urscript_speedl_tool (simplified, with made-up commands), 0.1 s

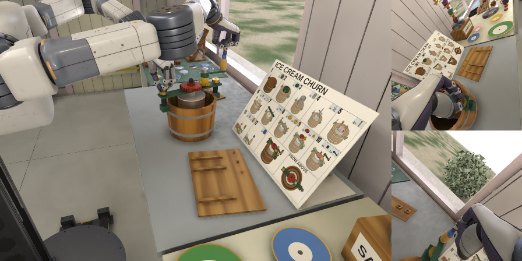R 108 273 981, 6 99 11, 84 -11 53, 0, tips 21 44 80, 17 49 125, 6 43 75, -10 40 66, -22 39 60. L -116 360 855, 2 100 0, -89 1 46, 5, tips 15 -36 125, 24 -55 125, 7 -57 125, -10 -40 66, -21 -39 60. Base. Camera 1341, 0 53 85, 100 0 0

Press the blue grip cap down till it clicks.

right: speedl(in_tool([0.005, 0.005, -0.032, 0.00, 0.00, 0.00]), a=5)
right: rq_move(255)
right: set_thumb([0.000, 0.000, 0.000])
right: set_index([0.000, 0.000, 0.000])
right: set_middle([0.000, 0.000, 0.000])
right: set_ring([0.000, 0.000, 0.000])
right: set_little([0.000, 0.000, 0.000])
left: speedl(in_tool([0.000, 0.000, 0.000, 0.00, 0.00, 0.00]), a=5)
left: rq_move(232)
left: set_thumb([0.000, 0.000, 0.000])
left: set_index([0.000, 0.000, 0.000])
left: set_middle([0.000, 0.000, 0.000])
left: set_ring([0.000, 0.000, 0.000])
left: set_little([0.000, 0.000, 0.000])
set_base([0.000, 0.000, 0.00])
